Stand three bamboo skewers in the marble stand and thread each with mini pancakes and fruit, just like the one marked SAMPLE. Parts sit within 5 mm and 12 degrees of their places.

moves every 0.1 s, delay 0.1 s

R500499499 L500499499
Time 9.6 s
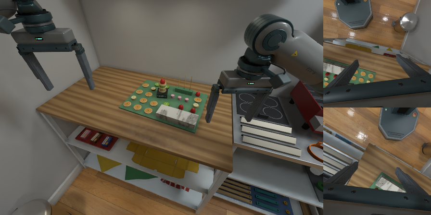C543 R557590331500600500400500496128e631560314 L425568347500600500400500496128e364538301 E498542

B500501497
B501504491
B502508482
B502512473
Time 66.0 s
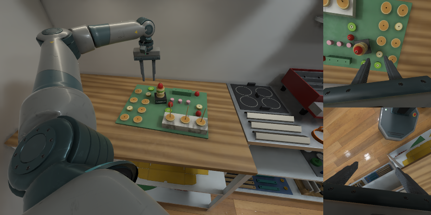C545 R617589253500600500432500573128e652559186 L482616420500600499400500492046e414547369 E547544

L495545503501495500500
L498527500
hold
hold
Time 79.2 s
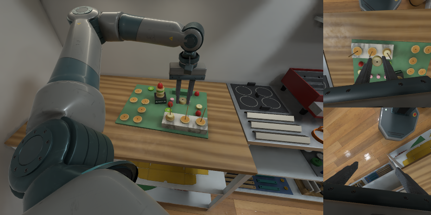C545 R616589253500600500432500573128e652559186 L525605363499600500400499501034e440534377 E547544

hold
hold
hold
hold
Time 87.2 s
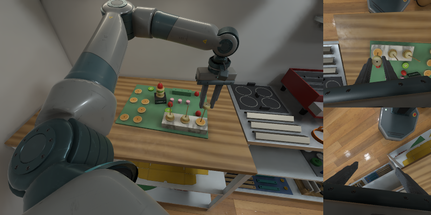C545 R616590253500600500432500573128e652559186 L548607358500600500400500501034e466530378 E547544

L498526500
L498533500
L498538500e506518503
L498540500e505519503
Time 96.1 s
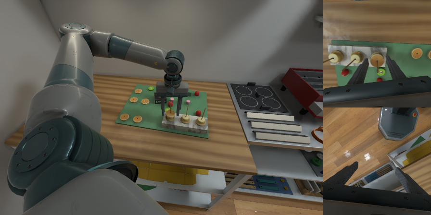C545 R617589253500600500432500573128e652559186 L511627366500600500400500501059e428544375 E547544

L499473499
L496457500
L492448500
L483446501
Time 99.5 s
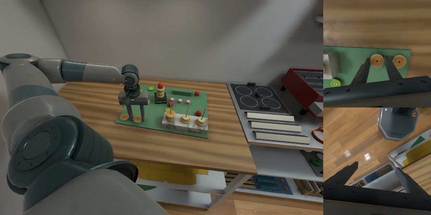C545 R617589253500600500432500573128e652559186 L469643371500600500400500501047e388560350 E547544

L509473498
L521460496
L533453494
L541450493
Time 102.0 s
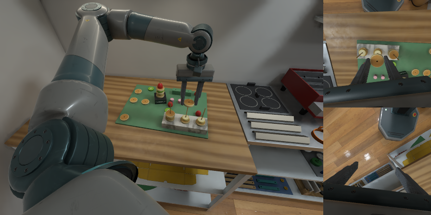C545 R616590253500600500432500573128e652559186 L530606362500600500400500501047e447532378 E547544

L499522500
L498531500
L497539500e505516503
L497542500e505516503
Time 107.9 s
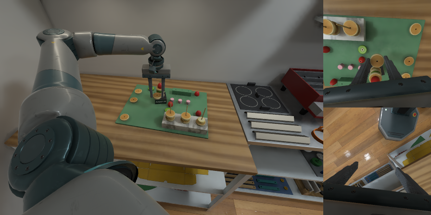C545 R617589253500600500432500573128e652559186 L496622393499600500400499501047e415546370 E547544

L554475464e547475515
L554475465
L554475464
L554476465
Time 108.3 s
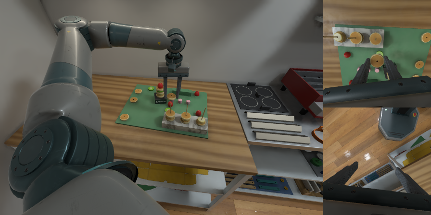C545 R617589253500600500432500573128e652559186 L515613382499600500400499501047e430538375 E547544

L555479464
L554483465e558480505
L547489469e552484503
L537493475e541488501
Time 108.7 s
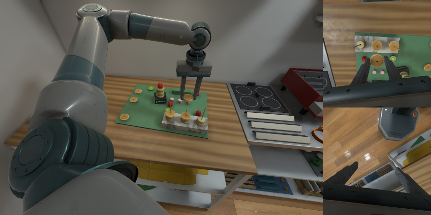C545 R617589253500600500432500573128e652559186 L533606370499600500400499501047e449531378 E547544

L522497485
hold
hold
hold
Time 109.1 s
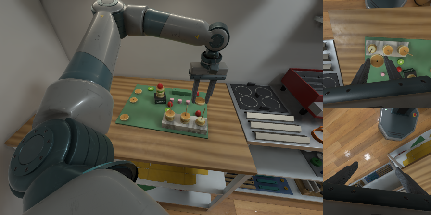C545 R616590253500600500432500573128e651559186 L543605364499600500400499501047e459529378 E547544

hold
hold
L506499492
L511499485
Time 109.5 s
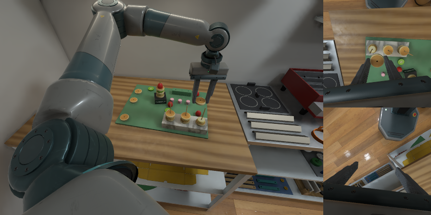C545 R616589253500600500432500573128e652559186 L543605364500600500400500501047e459529378 E547544

L514500482
L513502483
L509504488
L504507493
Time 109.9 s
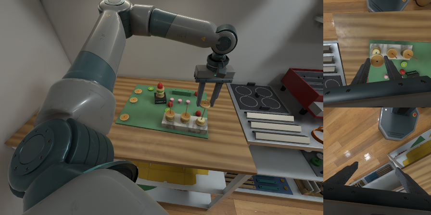C545 R616589253500600500432500573128e652559186 L547606359499600500400499501047e464528378 E547544

L501510497
L500514499
L499522499
L498530500e503513503
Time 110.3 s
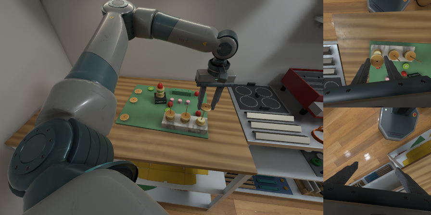C545 R616589253500600500432500573128e652559186 L548610358500600500400500501047e467529378 E547544

L498539500e506516503
L498542500
L498536500
L498526500500500499512
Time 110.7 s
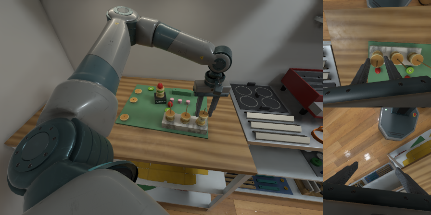C545 R616589253500600500432500573128e652559186 L548622358499600500400499501047e468534379 E547544

L499514499
hold
L499501499
hold
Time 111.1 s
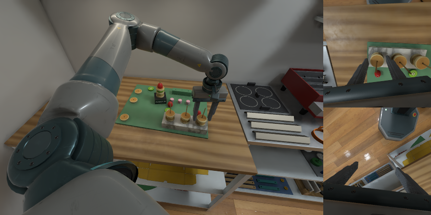C545 R616589253500600500432500573128e652559186 L548628358500600500400500501059e468538380 E547544

hold
L497486503
L494472506
L490455511
L485447516500500500494
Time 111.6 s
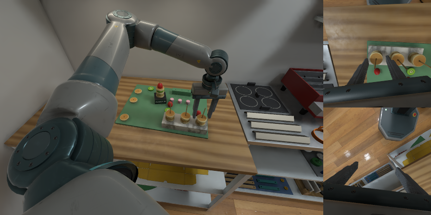C545 R616589253500600500432500573128e651559186 L547623360500600500400500501059e466537380 E547544

L478451525e471482496
L470462535e466488496
L463477543
L459489549
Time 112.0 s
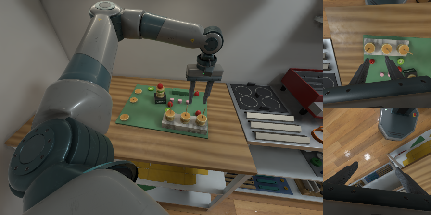C545 R616589253500600500432500573128e652559186 L539608369501600500400501501053e456531379 E547544

L457496551
L457499552501500501500
L456499552e467510495
L456499552e469508494
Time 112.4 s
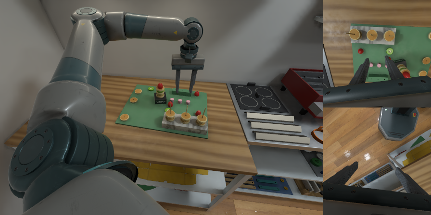C545 R617589253500600500432500573128e652559185 L525606386500600499400501501053e442534377 E547544

L456499552e473507494
L457500551
L457502551
L457505550
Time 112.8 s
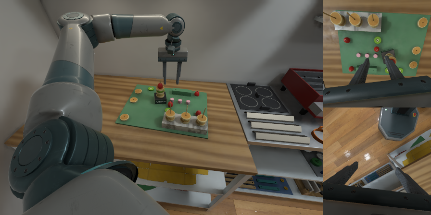C545 R617589253500600500432500573128e652559186 L511606404500600499400500501053e431537375 E547544

L460517547
L463529544
L466539541e496514500
L467543539e499514501
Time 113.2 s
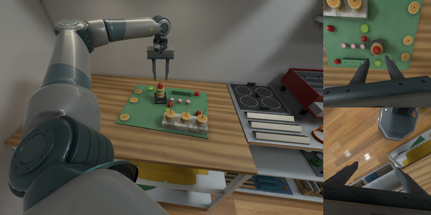C545 R617589253500600500432500573128e652559186 L498613420500600499400500501053e426542374 E547544

L468544538e504513503
L469543537e506513503
L473536532
L479528525
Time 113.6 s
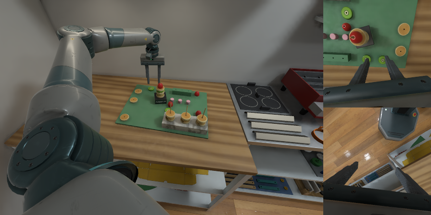C545 R617589253500600500432500573128e652559185 L487628433500600499400500501053e426546374 E547544

L488516515
L494507506
hold
hold
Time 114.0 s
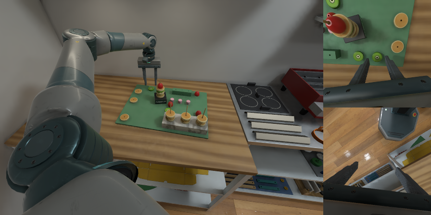C545 R617589253500600500432500573128e652559185 L483634438500600500400500501053e428549375 E547544

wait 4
L501498498
hold
hold
hold
L500510499
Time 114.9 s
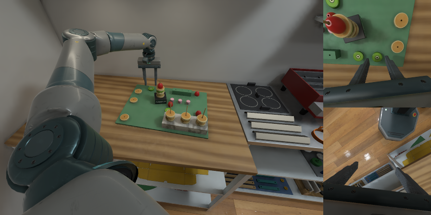C545 R617589253500600500432500573128e652559186 L483634438500600500400500501053e428549375 E547544

L500522499
L500527499
L500523499
L500514499
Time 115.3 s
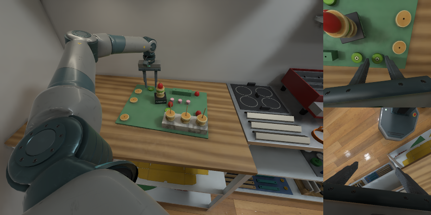C545 R617589253500600500432500573128e652559186 L483639438500600500400500501053e429551376 E547544

hold
hold
L500499498500500500486
hold
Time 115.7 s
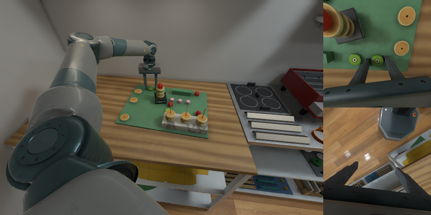C545 R617589253500600500432500573128e652559185 L483643438500600500400500501053e429552376 E547544

hold
L500498499
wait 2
L501486496
L502472492
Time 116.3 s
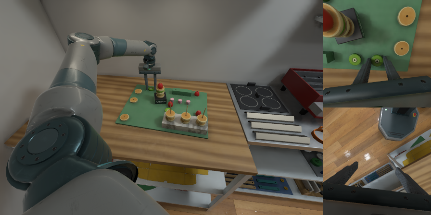C545 R617589253500600500432500573128e652559185 L483643438500600500400500501041e430552376 E547544

L505458484
L508450476
L512446469e484483492
L513445466e488483494
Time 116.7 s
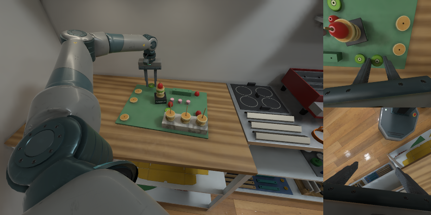C545 R617589253500600500432500573128e652559185 L484632434500600500400500501041e425549374 E547544

L513445465e491484495
L513446463e492486495
L515452458e494488496
L517462452e496490497
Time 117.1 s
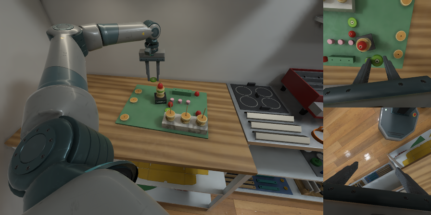C545 R617589253500600500432500573128e652559186 L489614423500600501400500501041e420544372 E547544

L520475446e498492498
L522487442
L523495439
L524498437
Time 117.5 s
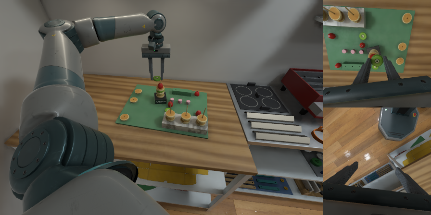C545 R617589253500600500432500573128e652559186 L495604407500600501400500501041e418541371 E547544

L524499437
L524500437
L524500437e514490505
L523500438
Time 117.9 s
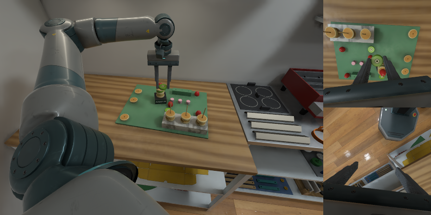C545 R617589253500600500432500573128e652559186 L503604387499600501400499501041e420540371 E547544

L519501446
L515502457
L509502474
L505501487
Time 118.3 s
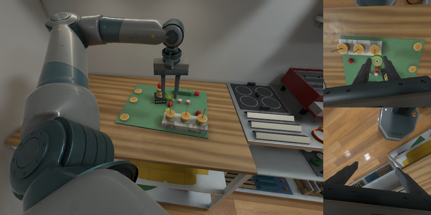C545 R617589253500600500432500573128e652559186 L510604369499600501400499501041e425537373 E547544

hold
hold
hold
hold
hold
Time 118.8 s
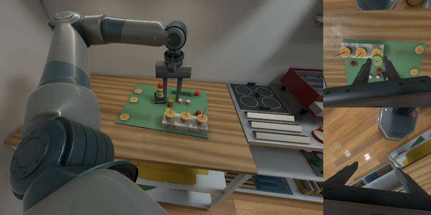C545 R617589253500600500432500573128e652559186 L511605366500600500400500501041e426536373 E547544

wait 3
L499504499
L499509499
L499512499
L499514499
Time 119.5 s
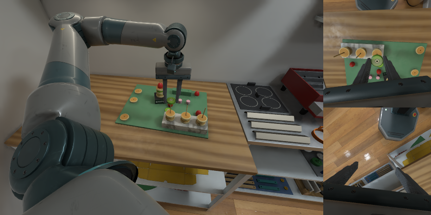C545 R617589253500600500432500573128e652559186 L511607366500600500400500501041e426537374 E547544

L499520499
L500527498
L500533499e504509503
L500535498e505508503
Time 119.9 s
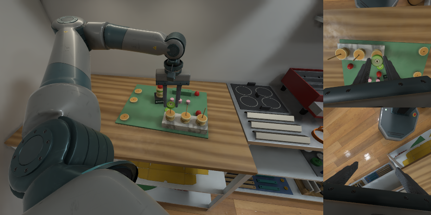C545 R617589253500600500432500573128e652559186 L511614366499600500400499501041e427540374 E547544

L500530499
L500522498500500499512
hold
L500504499
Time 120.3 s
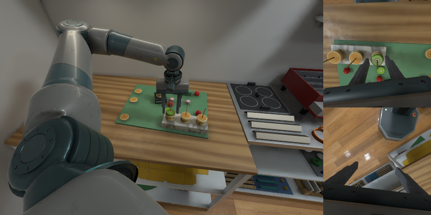C545 R617589253500600500432500573128e652559186 L511624366500600500400500501053e428542375 E547544

hold
hold
hold
L499491505
L499485513
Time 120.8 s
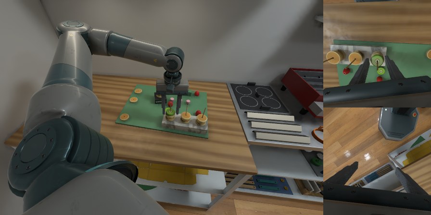C545 R617589253500600500432500573128e652559186 L511625366500600500400500501053e428543375 E547544

L498491525
L497505535
L497520540
L497528540
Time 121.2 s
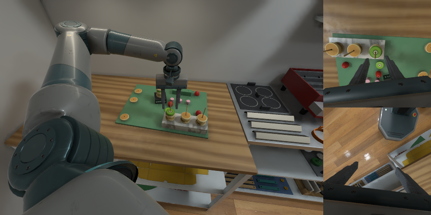C545 R617589253500600500432500573128e652559186 L511623375500600499400500501053e426543374 E547544

L497528533
L497522525
L498513514
hold
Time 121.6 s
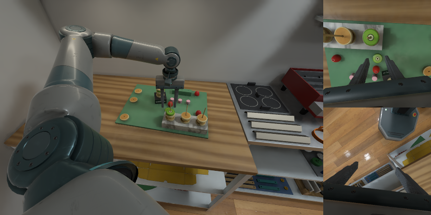C545 R617589253500600500432500573128e652559186 L510632386500600499400500501053e427546375 E547544

L500501501
hold
hold
L500511499e505501502
L500523499e508503503
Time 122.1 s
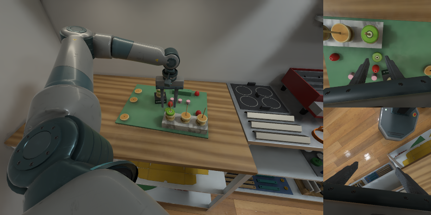C545 R617589253500600500432500573128e652559186 L510633387500600499400500501053e427547375 E547544

L500528499
L499523500
L499513500501500500500
L500506499
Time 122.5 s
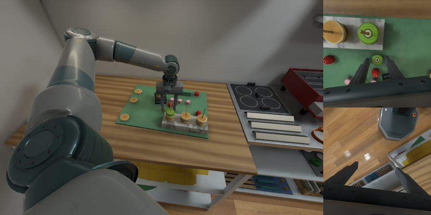C545 R617589253500600500432500573128e652559186 L510642387500600499400500501053e429549376 E547544

hold
L500499499500500500486
hold
hold
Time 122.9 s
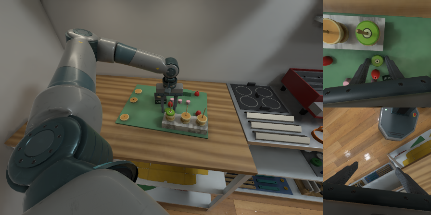C545 R617589253500600500432500573128e652559186 L510644387500600500400500501051e430549376 E547544

hold
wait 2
L501487497
L503473494
L508458488
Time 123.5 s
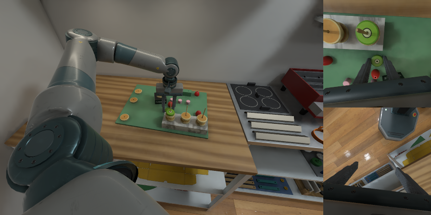C545 R617589253500600500432500573128e652559186 L510643387500600500400500501041e429549376 E547544

L513449482
L517445477e510477501
L518443474
L519443473
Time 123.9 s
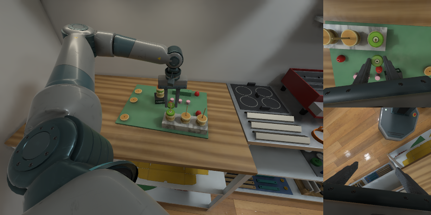C545 R617589253500600500432500573128e652559186 L514627382500600500400500501041e430544376 E547544

L520445472
L524454467
L528465462
L527481463e534481504
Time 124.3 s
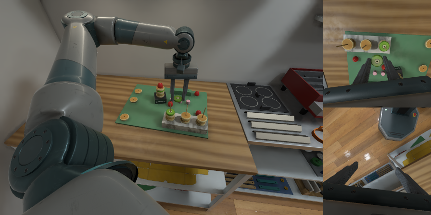C545 R617589253500600500432500573128e652559186 L521609373500600500400500500041e436536376 E547544

L523492469
L514498479
hold
hold
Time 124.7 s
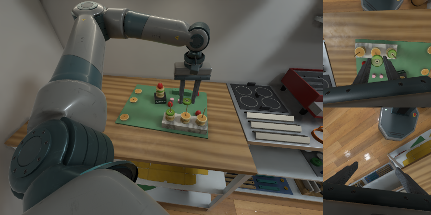C545 R616589253500600500432500573128e652559186 L528605363500600500400500501041e445531377 E547544

hold
hold
hold
L500504499
